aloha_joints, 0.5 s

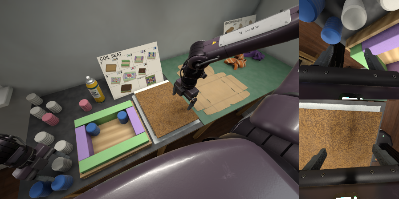R joints -31 128 6 121 -48 13 42, 384 -350 174, 0 0 -100, -99 -13 0, 110. L joints 104 71 -126 112 -69 18 -6, 337 287 125, -27 -28 -92, 71 -70 0, 74. Torso joints 808. Base. Head -25 54. Camera 121 -32 690, 53 -25 -81, -43 -90 0
[1.815, 1.241, -2.195, 1.960, -1.209, 0.318, -0.104, 0.68, -0.543, 2.229, 0.111, 2.120, -0.845, 0.223, 0.727, 1.00, 0.808, 0.000, 0.000, 0.000, -0.442, 0.936]

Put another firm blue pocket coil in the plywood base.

[1.770, 1.347, -2.240, 1.902, -1.239, 0.368, -0.286, 0.68, -0.546, 2.230, 0.112, 2.118, -0.844, 0.223, 0.728, 1.00, 0.809, 0.000, 0.000, 0.000, -0.442, 0.936]
